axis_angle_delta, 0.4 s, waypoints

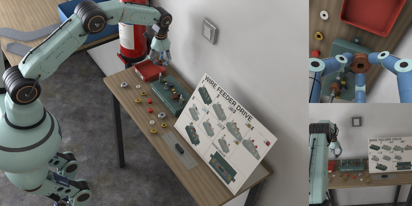R 618 49 138, 0 -1 -100, 99 -10 0, 27, tips 0 -21 146, 19 11 146, -19 11 146. Base. Camera -75 -1178 1361, 32 60 -73, 88 -47 1

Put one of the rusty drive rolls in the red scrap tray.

position: 1.6 7.6 -4.3; rotation: 0.01 0.00 1.00 7.6; gripper: 1.2; thumb: 0.0 1.2 -0.5; index: -1.5 -1.0 -0.8; middle: 1.6 -0.9 -0.8
base: -0.1 0.0 0.0
